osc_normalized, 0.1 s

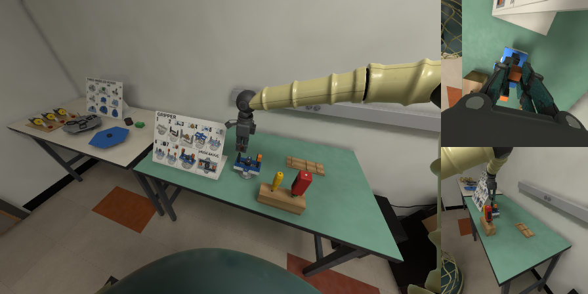R 680 62 183, 0 0 -100, 100 -6 0, 20. Base. Camera 132 21 658, 72 20 -66, 26 -97 0

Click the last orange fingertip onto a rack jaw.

[-0.004, 0.010, -0.028, 0.000, 0.000, 0.000, 0.99, 0.000, 0.000, 0.000]
